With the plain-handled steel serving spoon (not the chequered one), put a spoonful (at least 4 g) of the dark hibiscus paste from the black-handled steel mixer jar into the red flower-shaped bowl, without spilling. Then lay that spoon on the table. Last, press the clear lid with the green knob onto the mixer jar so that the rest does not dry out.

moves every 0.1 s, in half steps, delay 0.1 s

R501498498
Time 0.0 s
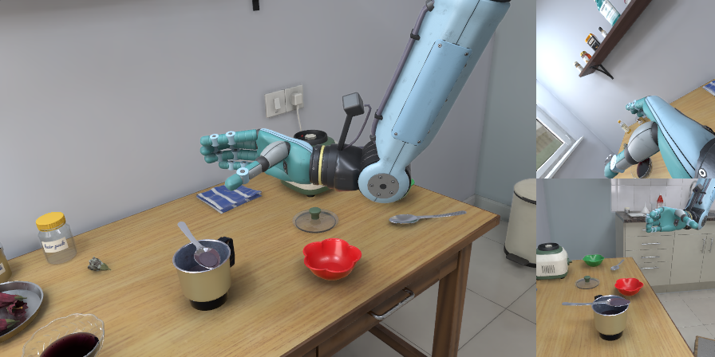C524 R478560400408506462462482591096t515488623i521606624m504606625r487607622l472604602e573482367

hold
Ri501500500r500489501l500498501
Ri502500500m501500500r500458494l502476507
Ri502500500m502500500r502437467l506446496
Rm502500500r503450448l507439468
Rl505462455
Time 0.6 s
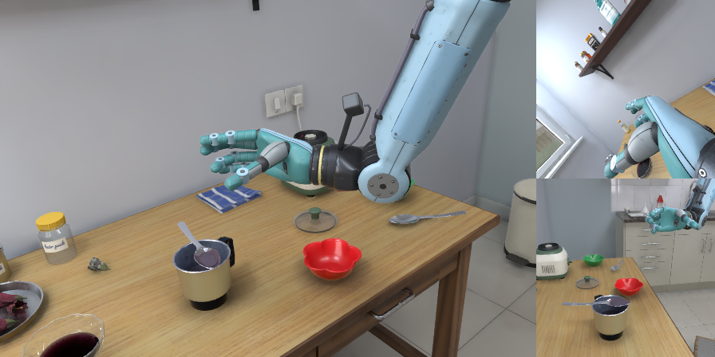C524 R478560400408506462462483591096t515488623i523605624m505606625r488562613l474576609e573482367

Rl501489465
Rl500500486
Ri500498501r500501495l500501494
R504502502496500498500t500504501i500493501m500496500
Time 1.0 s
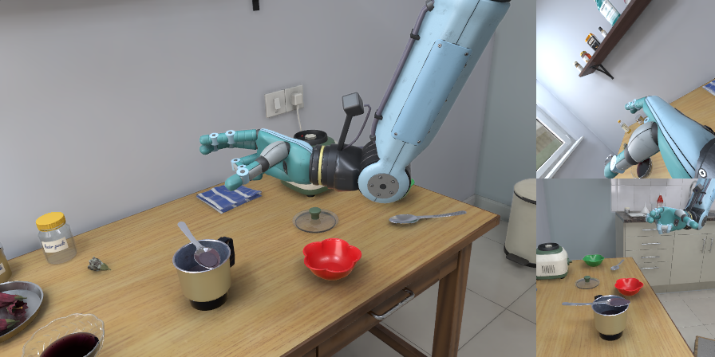C524 R478560400408506462462483591096t515488623i523606624m506606625r490539571l478538563e573482367

R505510507494502495500t500507501i500490501m500493500
R507524517483504489500t500509501i501489500m500490500r500500499
R511538528473508482500t500510501i501490500m500490500
R513552537465510476500t500510500i500490500m500489500
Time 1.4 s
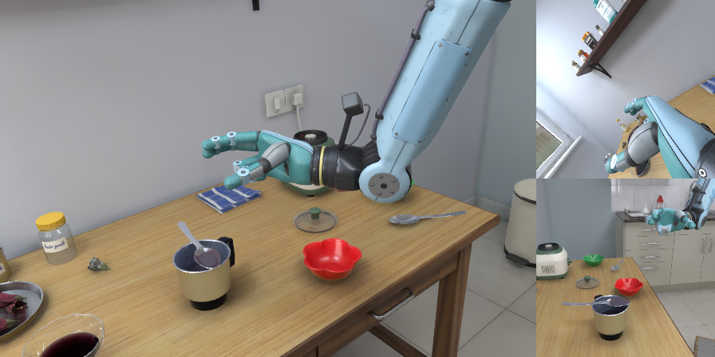C524 R478561401408507463462486591087t515495624i523595626m506599625r490540566l478539560e574482367

R516558544460510472500t500511500i500490500m500489500
R517562546459510471500t500511500i500490500m500489500
R517562546457512470500t500510500i500489500m500489500
R517562546457512470500t500511500i500489500m500489500
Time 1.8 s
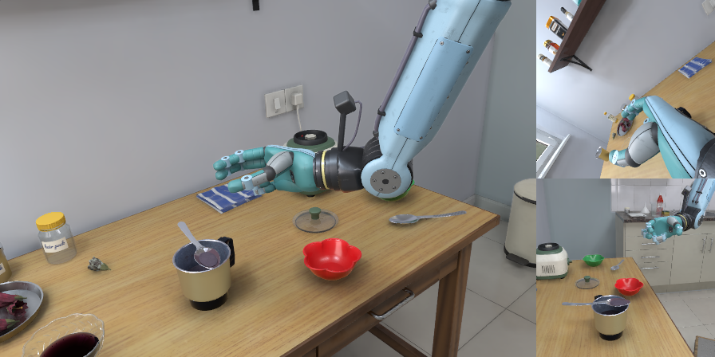C524 R480570407407512465466509594061t515508625i524582626m506585625r490540566l478539560e575482370

R517562546457512470500t500510500i500489500m500489500
R517564546457512470500t500510500i500494500m500489500
R518564549457512470500t500510500i500494500m500495500e507510530
R517562548457512470500t500503500m500495500e508512537
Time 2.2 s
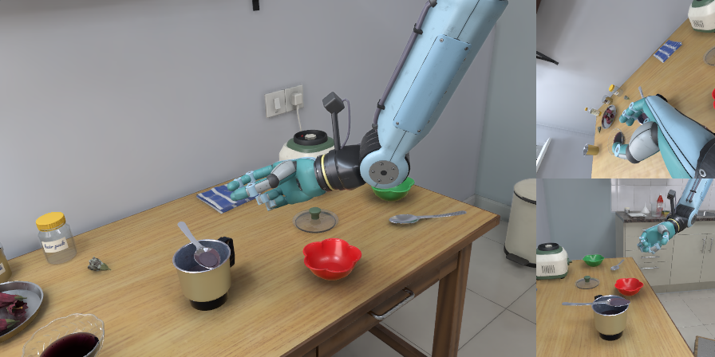C524 R483580414407518467475536590035t515520625i524569626m506571625r490540566l478539560e577483374

R517562546458510468500t500504500m500496500
R517564548458510468500t500504499i500497499m500497499
R517564546458510468500t501515496i499493498m500494497r500500497l501501498
R516562545460512472500t500501500i499500500m501500500r499500500l501500500
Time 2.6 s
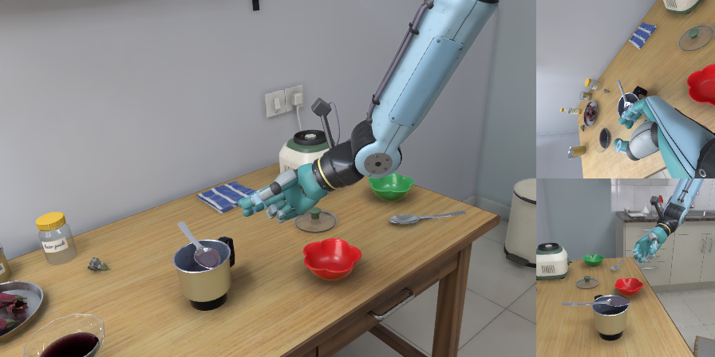C524 R485591421409525467488559580024t515526625i524565625m506566625r490540566l478539560e579485381

R516560539462510473500t500505499i500498500m500497500r500500499l500500499e560542610
R515558534466510474500t499494502i501504501m500502502r500500501l500500501e586562638
R511560523471506477500e618592669
R507534521481506484500e647620681
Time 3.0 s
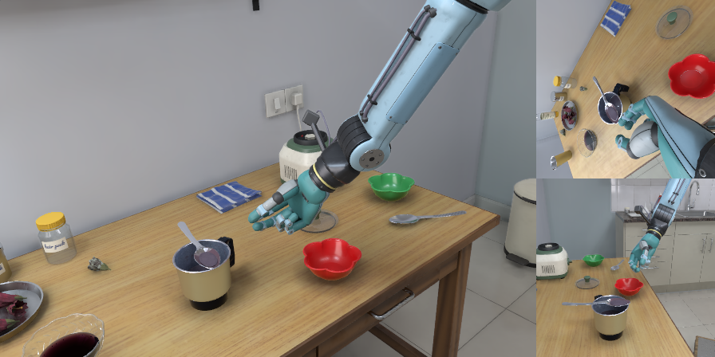C524 R488602428412532466502575566015t515532623i524562625m506563625r490540565l479539559e586491396

R505502522489504495500i500501500m500501500e639612648
R503480521e603578595
Re556540545
hold
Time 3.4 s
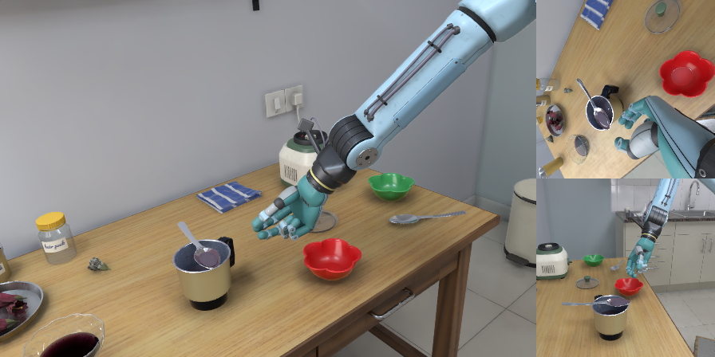C524 R489606431413535466509580559022t515528625i524565625m506565625r490540566l479539560e606507419

R499496497500500500500
hold
hold
R501498498
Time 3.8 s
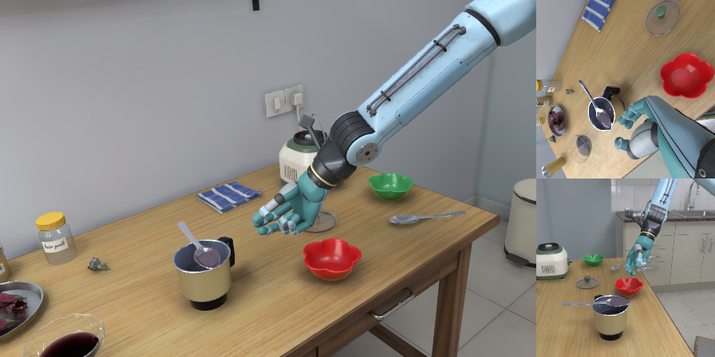C524 R489605432413534466509581559022t515528625i524565625m506565625r490540566l479539560e608509421

hold
hold
hold
R501496498e502502501
Re506506501
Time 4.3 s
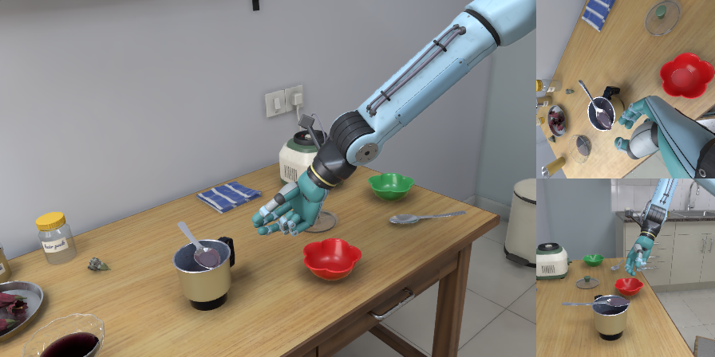C524 R489605432413534466509581559022t515528625i524565625m506565625r490540566l479539560e608509422

Re510512503
Re516520503
Re520526505
R499496497e524532505
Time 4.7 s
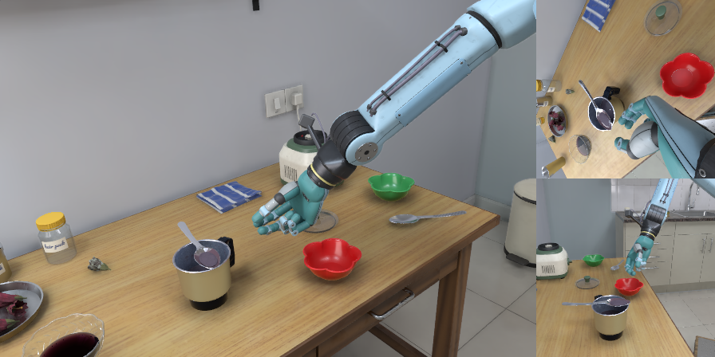C524 R489605432413534466509581559022t515528625i524565625m506565625r490540566l479539560e610510422

Re526536506
Re529540505
Re529544505
Re529546505
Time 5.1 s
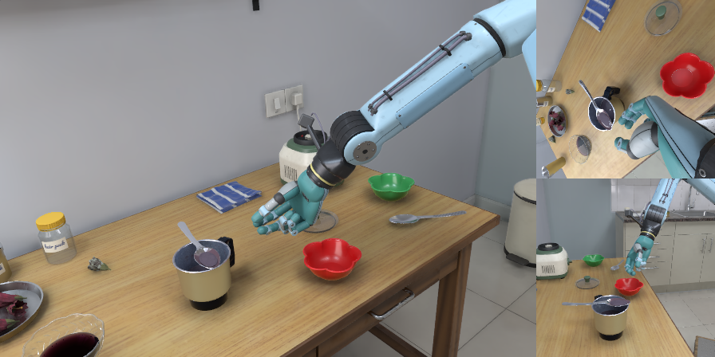C524 R489604432413534466509581559022t515528625i524565625m506565625r490540566l479539560e613515423

Re527546504
Re525546503
R501498498e523546502
Re521544502
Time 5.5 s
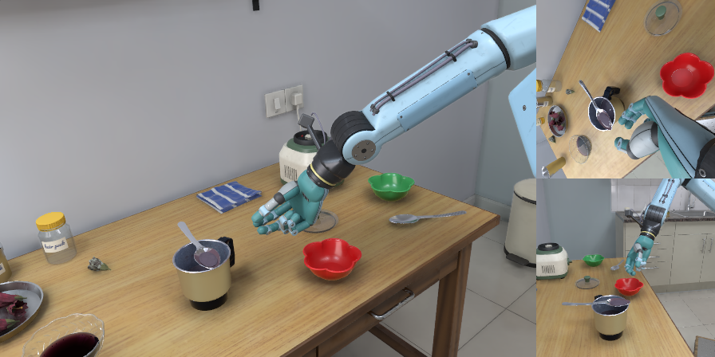C524 R489604432413534466509581559022t515528625i524565625m506565625r490540566l479539560e617522423

Re519540503
Re515534501
Re513528502
R501500498e509522500
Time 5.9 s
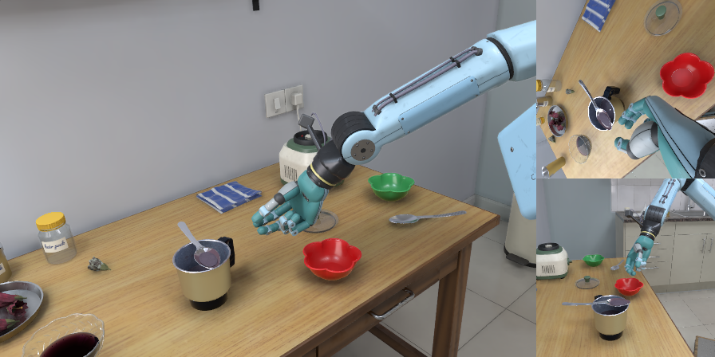C524 R489604432413534466509581559022t515528625i524565625m506565625r490540566l479539560e620528423

Re506516501
hold
hold
hold
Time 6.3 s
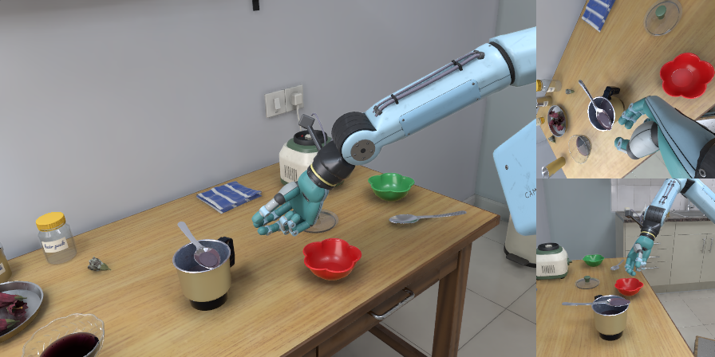C524 R489605432413534466509581559022t515528625i524565625m506565625r490540566l479539560e621531423

hold
R494502508497500501500
R486506520493500501500
R472516544484502501500
R459524565478502500500e483606572
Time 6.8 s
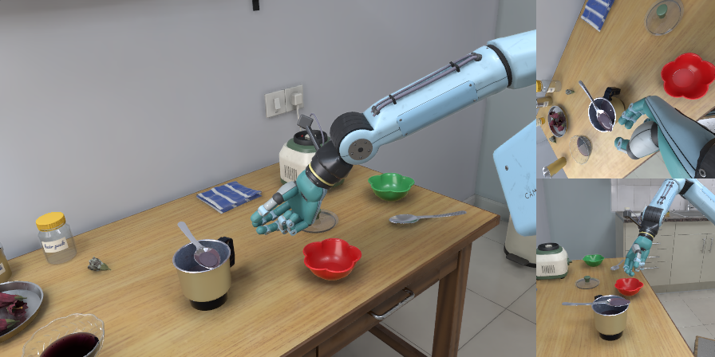C524 R488605434412533465509582557022t515528625i524565625m506565625r490540566l479539560e621533425

R448532588470502501500e470636583
R440538600466502501500e458654582
R435540606462502501500e446656569
R433544610462504501500e429652554
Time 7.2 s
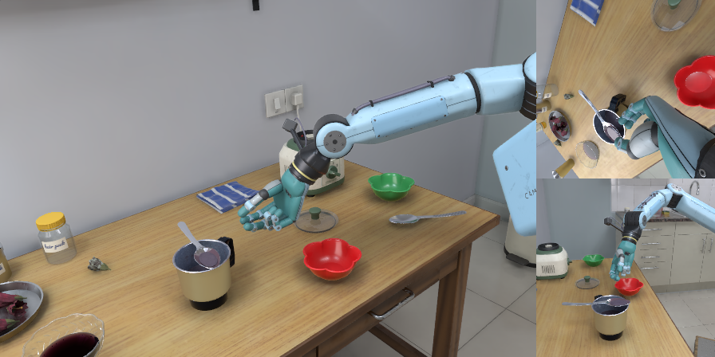C524 R480610447412528461509589544022t515528625i524565625m506565625r490540566l479539560e618551436

R432542611462504501500e417644537
R433544610462504501500
R431542604462504501500
R427542594463504502500
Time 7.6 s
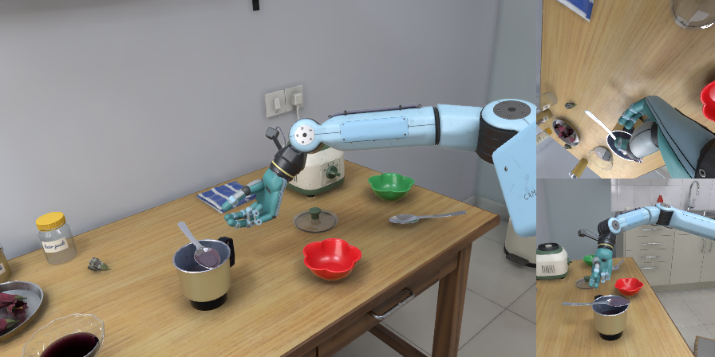C524 R469616464411519458509597524022t515528625i524565625m506565625r490540566l479539560e606573443

R424538565470502503500
R422532536479502503500
R425524503
R429516481
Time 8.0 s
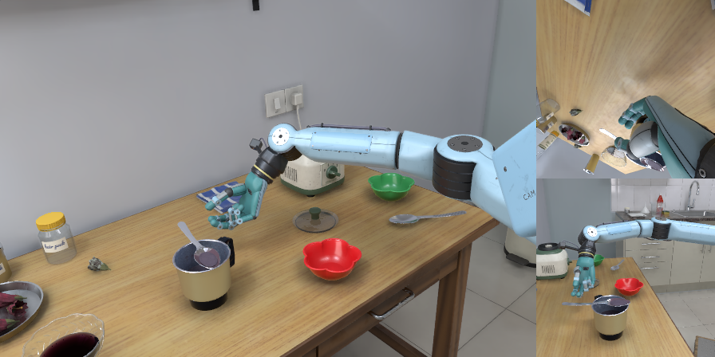C524 R458622474411511456508599508022t515528625i524565625m506565625r490540566l479539560e585588441

R434510470498502499500
R441506467
R451502469
R461500474
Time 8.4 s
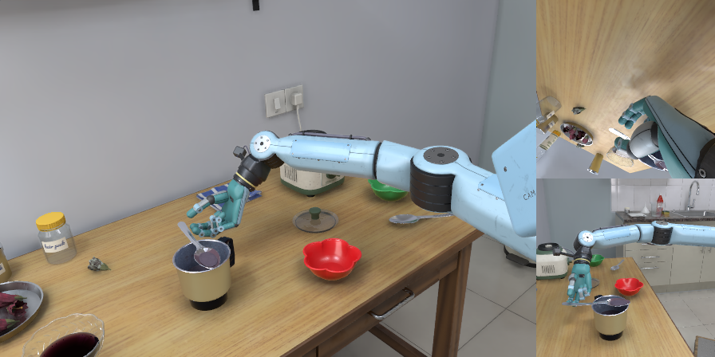C524 R448624470411511456508599507022t515528625i524565625m506565625r490540566l479539560e573590435

R475498483
R487496491
hold
hold
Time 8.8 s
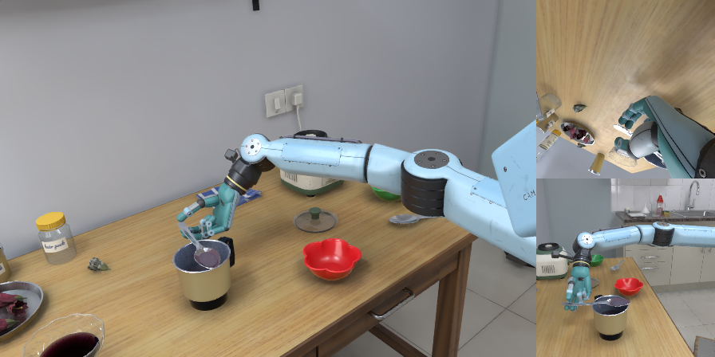C524 R443624468410511457509599507022t515528625i524565625m506565625r490540566l479539560e568591433

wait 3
R503496499
R504494497
Re503506504
hold
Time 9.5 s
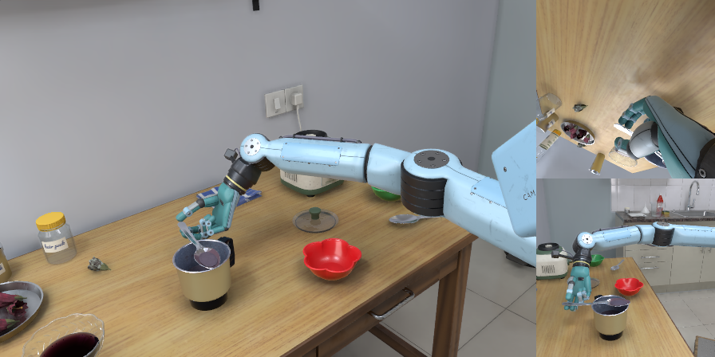C524 R443624468410511457509599507022t515528625i524565625m506565625r490540566l479539560e568591433

hold
hold
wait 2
R503502499t500505500i500497500m500496500
R504508502t500506500i500495500m500495500
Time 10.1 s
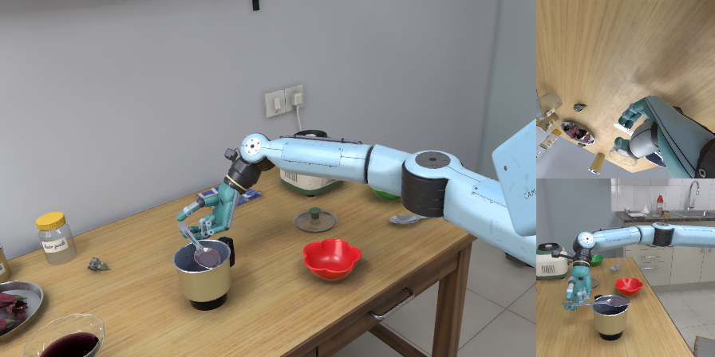C524 R444623468410511457509599507022t515528625i524565625m506565625r490540566l479539560e568591433

Rt500506500m500495500
Rt500506500i500495500m500495500
R501500498t500505500i500495500m500495500
Rt500505500i500495500m500495500
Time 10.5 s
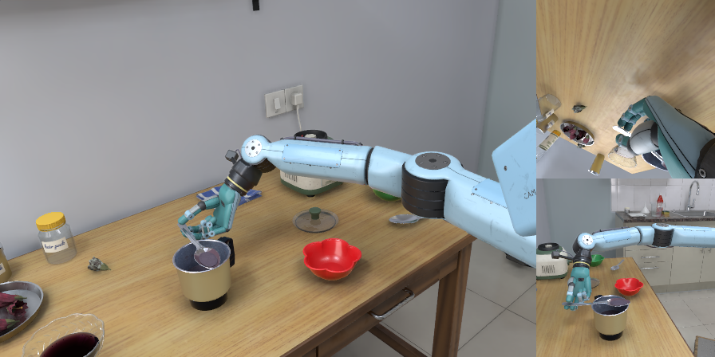C524 R444625468410511457509599507010t515535625i524560625m506560626r490540566l479539560e569592433

Rt500505500i500495500m500494500
Rt500505500i500495500m500494500
Rt500503499i500499500m500499499
Rt502518493i498494497m499493495r500500499l500500499
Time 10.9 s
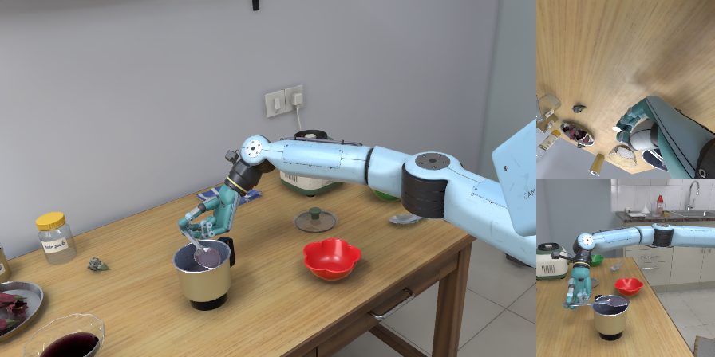C524 R444625468410511457509599507000t515539625i524554626m506554627r490540566l479539560e569592433

Rt504532484i496487493m499486491r500500497l500500497
Rt506539477i495482490m498481488l501500497
Ri496482491r500500497
Rt505537478i495482491m495481488r500500497l501501498
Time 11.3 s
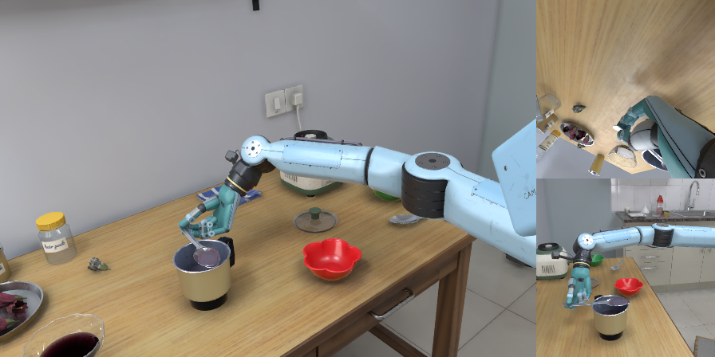C524 R444625468410511457509599507000t516542624i524553625m509554625r490540563l479539557e569592433

R501498498495500497500l501500498
R501498498489500495500r500500497l500500498
R501496498484500492500l500500498
R501492498482500491500r500501497l500500498
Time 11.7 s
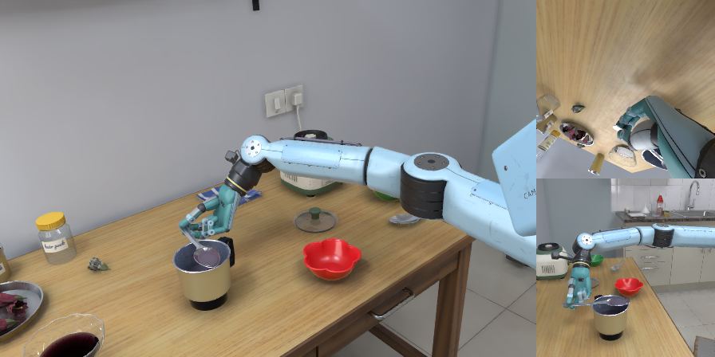C524 R444625468411511457510599505000t515542624i525553625m507554625r490540560l479539555e567592432

R501488498484500492500
R501486498486500493500i494483492m497479488r500501498l500501498
hold
hold
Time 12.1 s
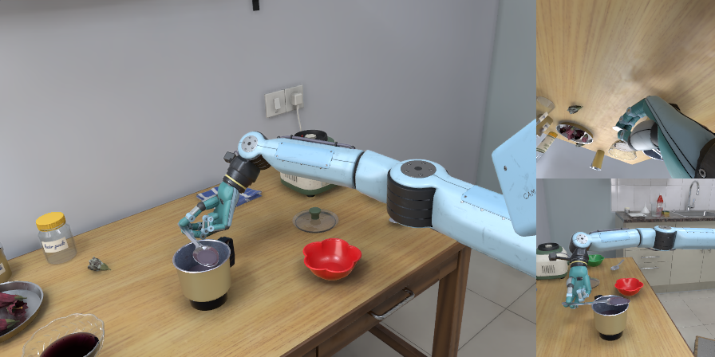C524 R444624468411511456514599496000t515542624i525552625m507555625r490541558l479540553e560593427

Ri496482491r499501499l500501499
R503496499
hold
hold
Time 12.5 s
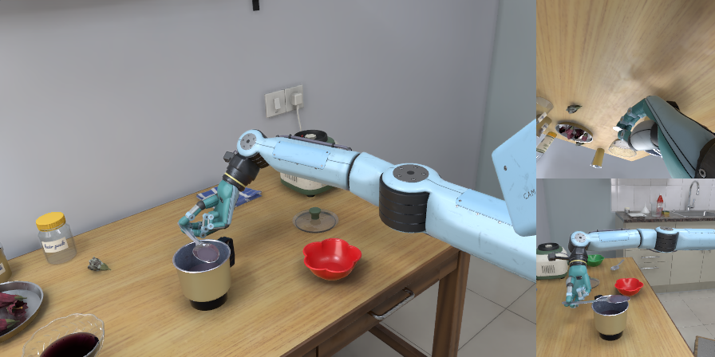C524 R444624468411511455515599494000t514542624i524552625m507555626r490542556l478541551e556593425

Rt507537479i495484492m497478487r500501499
hold
hold
hold
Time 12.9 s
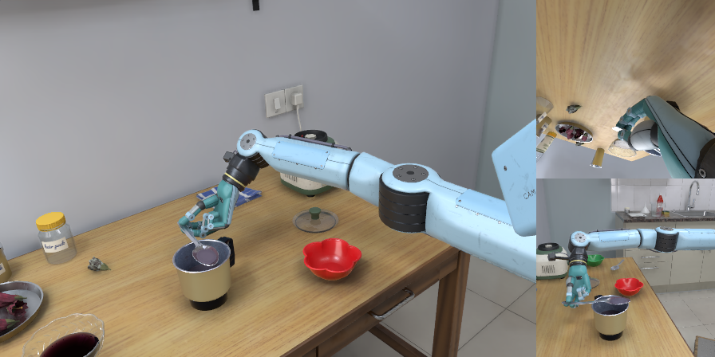C524 R444624468411511455515599494000t514542624i525552625m507555626r490543556l478541551e556593425

hold
hold
hold
hold
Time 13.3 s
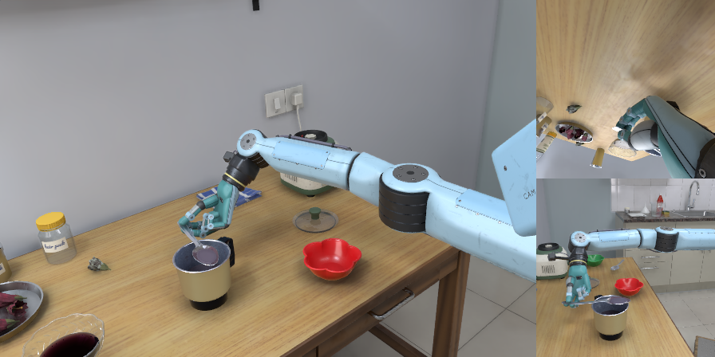C524 R444624468411511455515599494000t514542624i525552625m507555626r490543556l478541551e556593425

hold
R505490498498500499500t508537478m497478486
R509482500
R519468503497504496500
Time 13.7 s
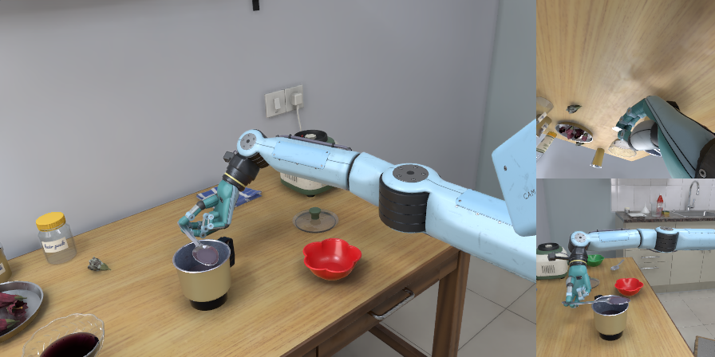C524 R444623468411511455515599494000t514542624i525552625m507555626r490543556l478541551e556593425

R530458506495506496500
R553454510494510495500
R574456516495512497500
R597468521496516498500e661464581
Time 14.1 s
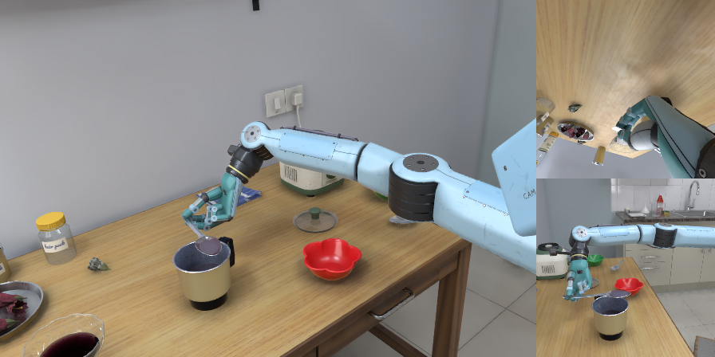C524 R447619469410511458517598491000t515542624i525552625m507555626r490543556l478541551e563589429

R613482524498518499500e671468575
R622494524498520499500e669478565
R624502525498520499500t508537478m497477485
R624510525498520499500
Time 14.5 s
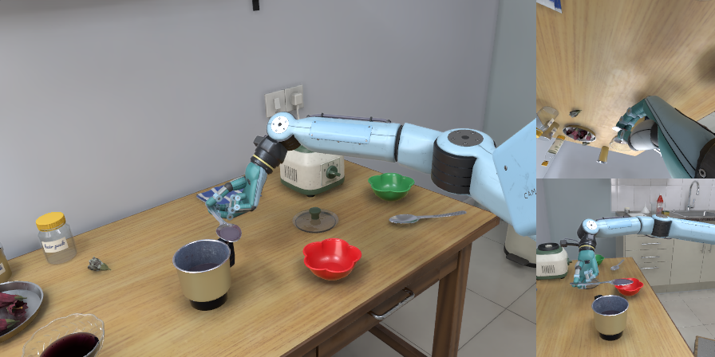C524 R462615473407512466516598488000t515542624i525552625m507555626r490543556l478541551e588584441

R622516524500520500500
R619522525500518500500e636488518
R617526526500518500500e628494511
R615532525500518500500e619502507
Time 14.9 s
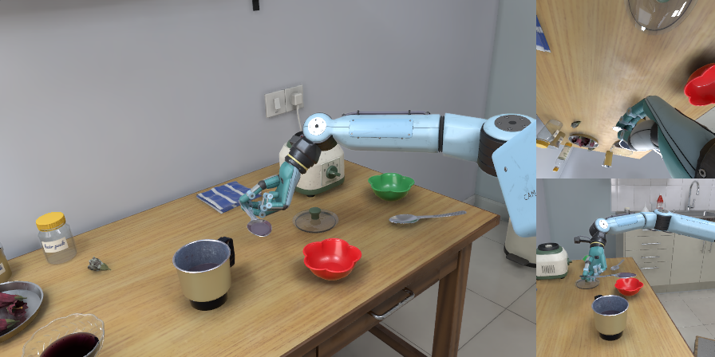C524 R481617478403511477515598487000t515542624i525552625m506555625r490543556l478541551e611581446

R613538524498518499500
R610540525500518500500
R608542524498518499500
R608542524500518500500e604504488
